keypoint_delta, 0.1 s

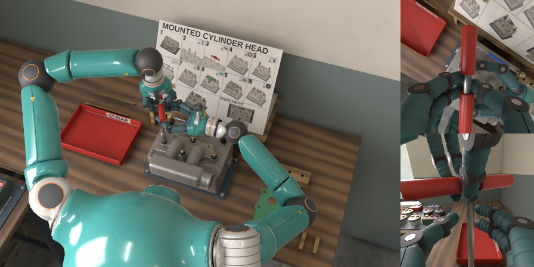R -140 1234 949, -95 0 31, 31 0 95, 22, tips 0 -20 146, 12 19 147, -12 19 147. L -142 1189 950, 4 98 18, 99 -6 15, 2, tips 0 10 144, 12 -10 146, -12 -10 146. Base. Camera 1531, -2 82 58, 100 2 0

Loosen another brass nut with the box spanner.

R500501500501500504499500496t500500500i500500500m500500500 L500503499495500499504500501t500489495i500509496m500512495 B500500500
